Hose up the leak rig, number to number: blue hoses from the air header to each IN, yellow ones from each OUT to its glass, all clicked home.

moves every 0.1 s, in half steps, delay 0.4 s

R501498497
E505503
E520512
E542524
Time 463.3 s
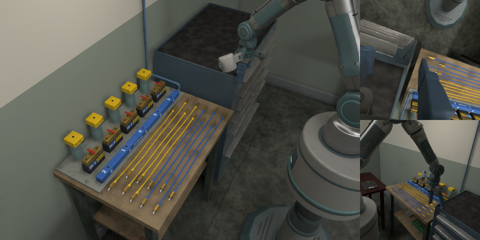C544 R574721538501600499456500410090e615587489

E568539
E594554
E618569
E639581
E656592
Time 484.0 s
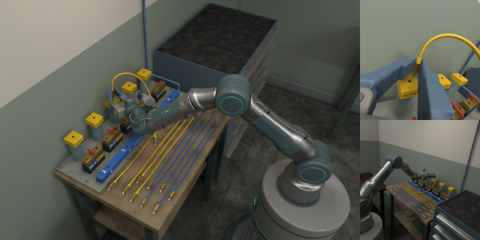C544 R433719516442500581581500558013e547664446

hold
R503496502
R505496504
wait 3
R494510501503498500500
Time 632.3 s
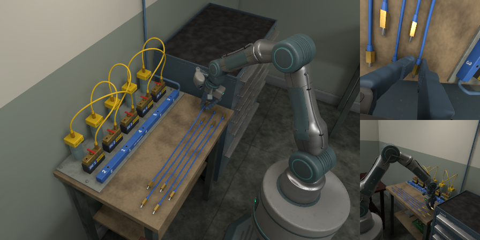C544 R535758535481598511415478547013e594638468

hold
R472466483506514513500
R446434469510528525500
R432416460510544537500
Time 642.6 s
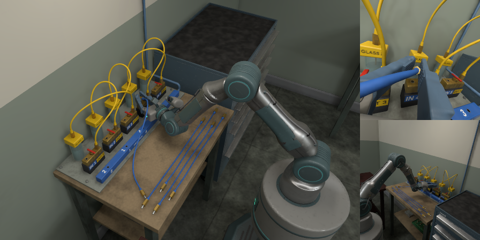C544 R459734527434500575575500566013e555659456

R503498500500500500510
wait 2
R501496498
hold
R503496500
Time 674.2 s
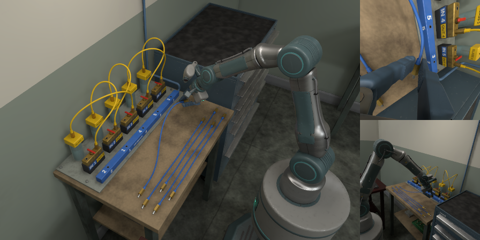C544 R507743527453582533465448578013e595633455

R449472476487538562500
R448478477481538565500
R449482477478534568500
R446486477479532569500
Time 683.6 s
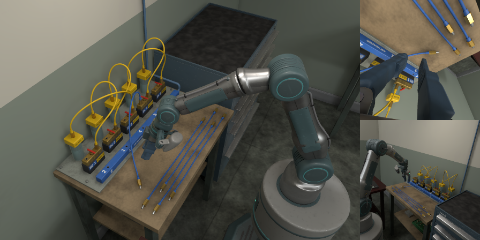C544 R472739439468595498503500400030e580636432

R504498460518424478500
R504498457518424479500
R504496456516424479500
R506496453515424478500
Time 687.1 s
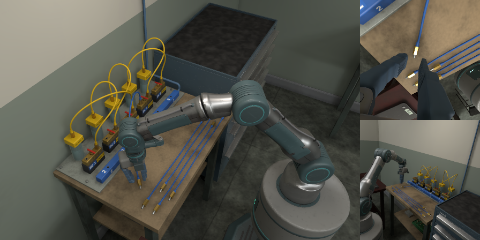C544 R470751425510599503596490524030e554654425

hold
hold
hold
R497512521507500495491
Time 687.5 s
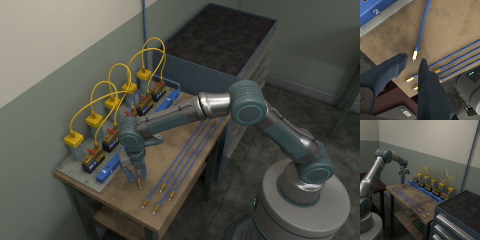C544 R470752427510599502596490526030e553655427

R492530541514500488500
R488546546515502487500
R490546538513502490500
R496540523509500494500
R499532511
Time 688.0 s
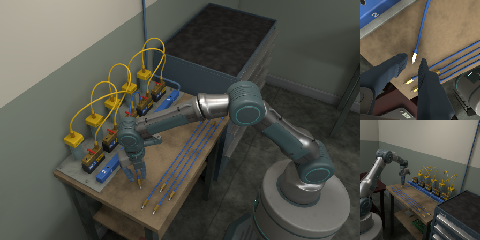C544 R469754429512599506596487525026e552656427

R500518502
R502504502
hold
hold
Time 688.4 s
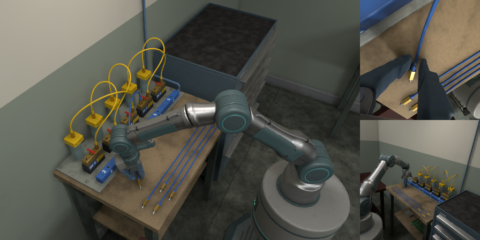C544 R467764436519597513595478523021e544666428

R502502502500500500479
hold
hold
hold
hold
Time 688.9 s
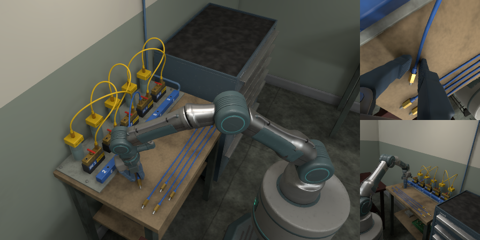C544 R467765436519597513595478523021e543667428

hold
hold
hold
R502494502
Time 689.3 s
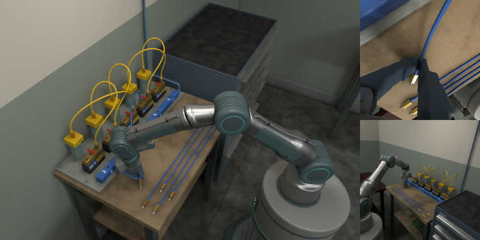C544 R467765436519597513595478523008e543667428

R502482502
R502464502
R503452505
R501458506
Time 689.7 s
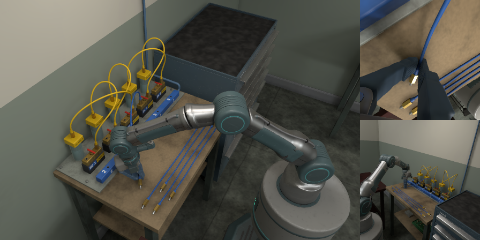C544 R467765436519597513595478523007e543667428

R501478506
R502492502
hold
hold
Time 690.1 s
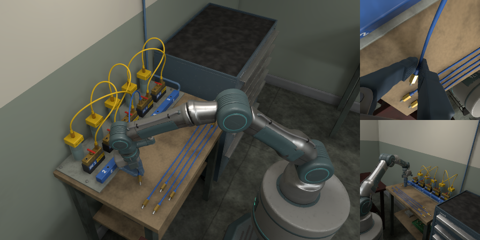C544 R467758437519597513595478523007e545665428

R510478539519502502500
R519460574542504504500
R521448588562504507500
R519452583576500508500
R516454577583494511500
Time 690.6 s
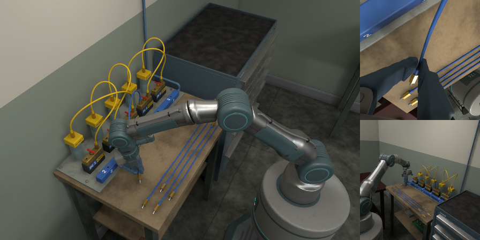C544 R467757437519597513595478523007e545664428

R515454575584488515500
R510452573582482519500
R507454574578474519500
R501454578573466523500
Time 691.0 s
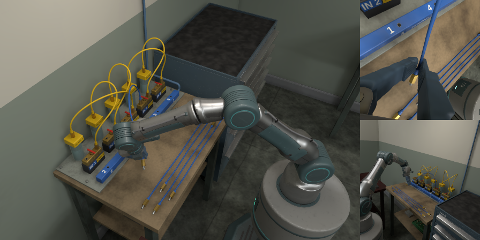C544 R470749453516586548596475512007e549660425

R497456584567460526500
R482470595553458525500
R468488602537462522500
R466502595521476515500
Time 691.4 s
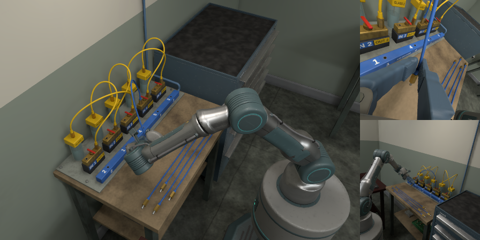C544 R472740468499547588597481511007e552657420

R475506572
R484504543
R494500521
hold
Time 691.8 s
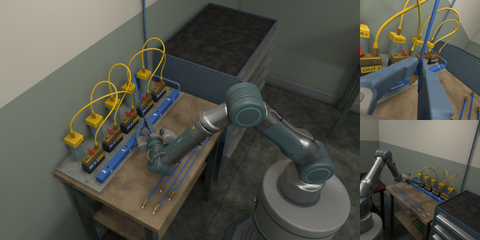C544 R468734487468508594594490533007e552657427

R503498503
hold
hold
hold
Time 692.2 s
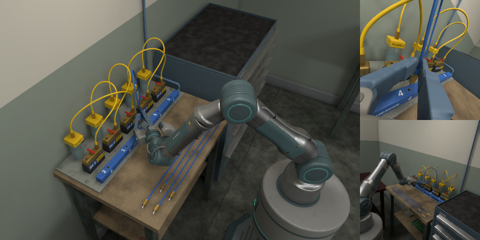C544 R464735498464504593593491536007e549660433

R503510503496500500500
R504522506494502500500
R504526506
R504520501
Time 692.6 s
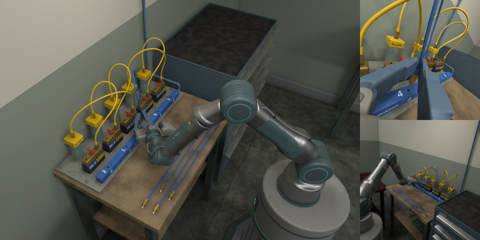C544 R464735498464504593593491536007e549660433

R504518501
R504516501498500499500
R504512501
hold
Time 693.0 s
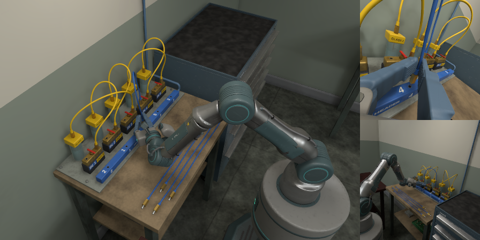C544 R464740499465506593593492536007e547662434

hold
hold
R503516503
R503522503496500499500
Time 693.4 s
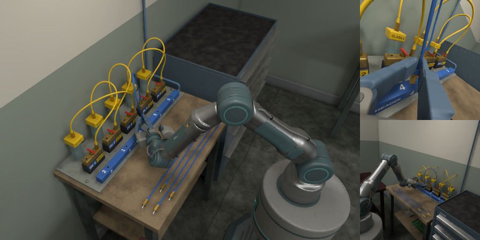C544 R464742499465506593593493536007e546663434

R503530503494500498500
R503540503493500495500
R503548503
R502550505
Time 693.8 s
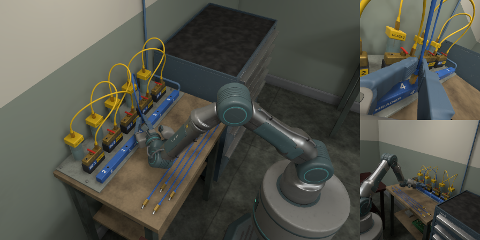C544 R464743499465506593593493536007e546664434

R502548505494498493500
hold
hold
R502544505
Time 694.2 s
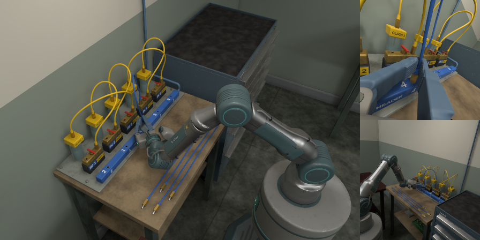C544 R464744499465507593593494536007e545665434

R502528505498500495500
R503512503500500496500
R503502503501500496500
R505494504503500499500
R505492504
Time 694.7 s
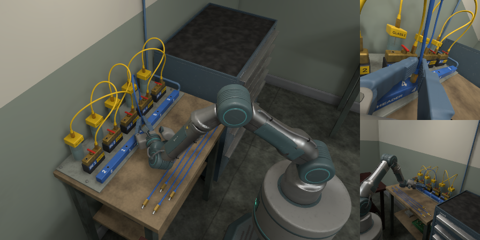C544 R464744499464507593593494536007e545665434

hold
hold
R505492504502502501523
hold
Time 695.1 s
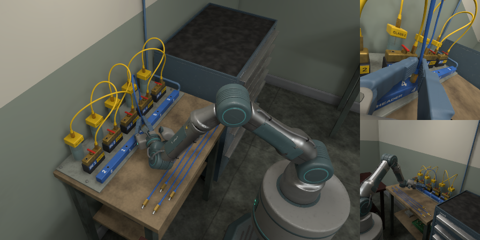C544 R464744499464507593593492536007e545665434

hold
hold
hold
hold
R509494482
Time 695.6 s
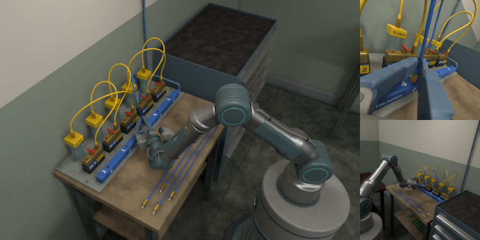C544 R464744499465506593593492536010e545664434

R522490453
R531482420496502501500
R534478395490508503500
R531484381477518504500
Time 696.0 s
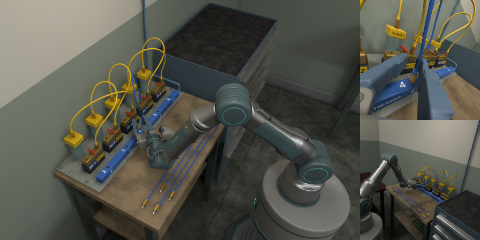C544 R465744499465506593593492536030e545664434

R525500375461532508500
R519510380446540510500
R515518388439542513500
R513520396434542511500
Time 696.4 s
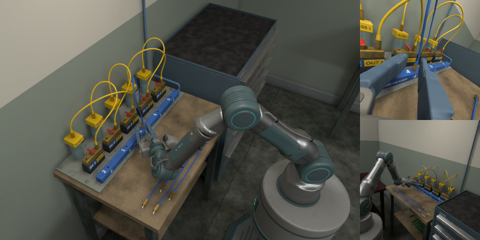C544 R470741481468510594594495533030e549660425

R511520403432540510500
R508520404429538507500
R507518404428536506500
R507516402426534503500
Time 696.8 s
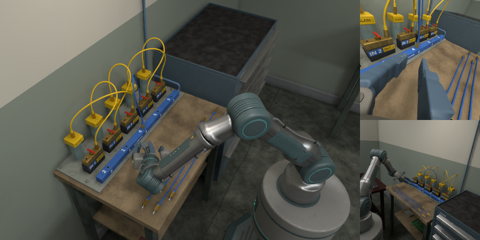C544 R474743457491543590599510505030e553657414

R507514398426532501500
R506514393425530499500
R505514384425526497500
R504510391434522497500
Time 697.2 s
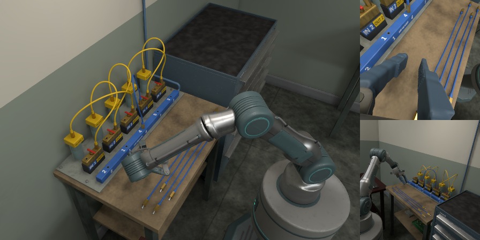C544 R475748437509580559596509474030e554655414

R504504410450516496500
R503502439467510498500
R502500467480504499500
R503498488
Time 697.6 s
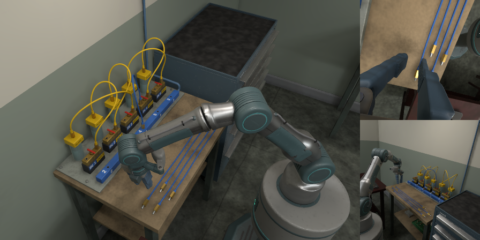C544 R477751414518598511589489456030e554655418

hold
hold
R502498501
hold
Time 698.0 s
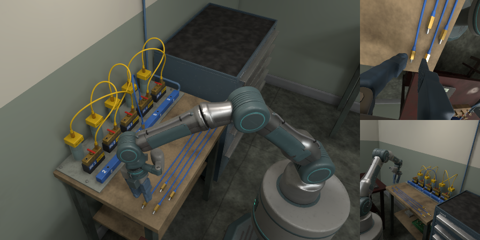C544 R477752403520598490586478454030e553656420

hold
R505518510500500500490
R506538519500498500500
R507550522500496500500
R506548513
R504540506500498500500
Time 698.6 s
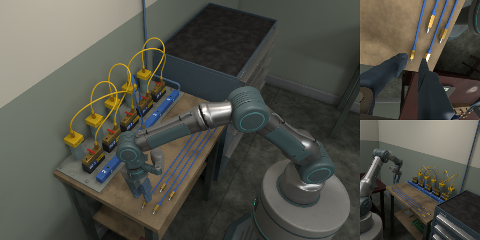C544 R477752403519598489586478454030e553656420

R504530501
R502514501
hold
R502504501
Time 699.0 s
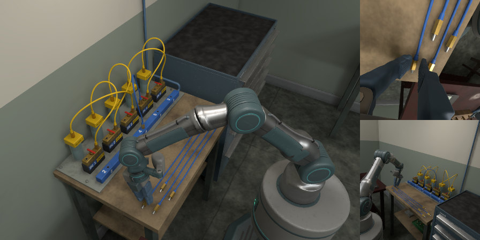C544 R478763406520597489587477455020e551658421

hold
R502504501499500502480
hold
hold
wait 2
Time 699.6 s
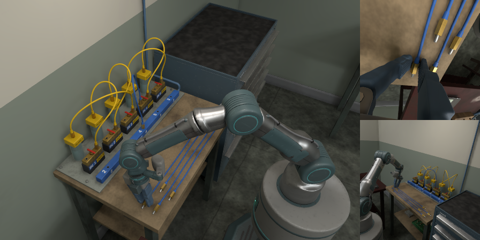C544 R478765406520597490587477456020e549660421

hold
hold
hold
R502502501
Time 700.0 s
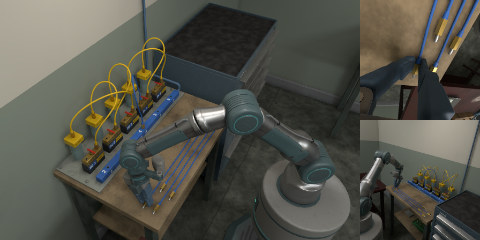C544 R478765406520597490587478456013e549660421

R502490501
R502476501
R505458504
R506452507
R506466507
hold
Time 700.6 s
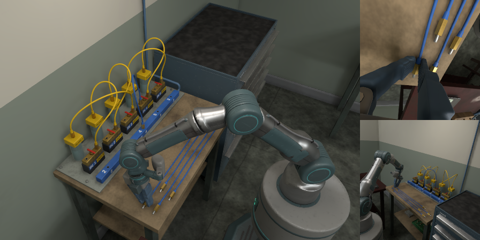C544 R477765406520597490587478456013e550659421

hold
hold
hold
R491468529515494506500
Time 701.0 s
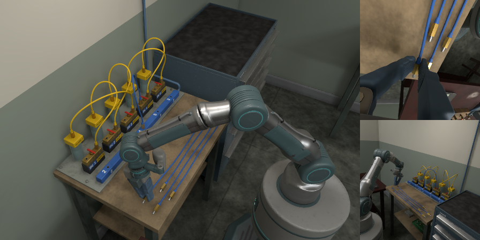C544 R478757407519598489587478456013e553656422

R481440559530488512500
R475426576548480520500
R474430576560474523500
R475432571567470523500
